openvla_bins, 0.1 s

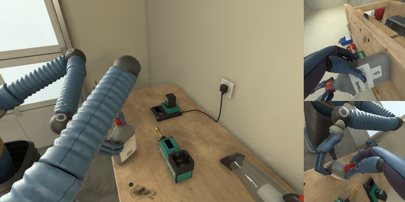R -127 72 670, 15 88 46, -72 -22 65, 35, tips 16 20 146, 23 69 142, 5 70 143, -11 64 137. L -150 187 715, 78 21 59, -49 -38 78, 52, tips 15 -6 144, 23 -72 143, 5 -74 143, -10 -76 138. Camera 636, -5 -85 -53

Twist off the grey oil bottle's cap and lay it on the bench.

128 127 129 126 94 108 45 128 128 128 128 128 128 128 128 128 128 128 128 128 128 128 128 128 128 81 128 128 128 128 128 128 128 128 128 128 128 128
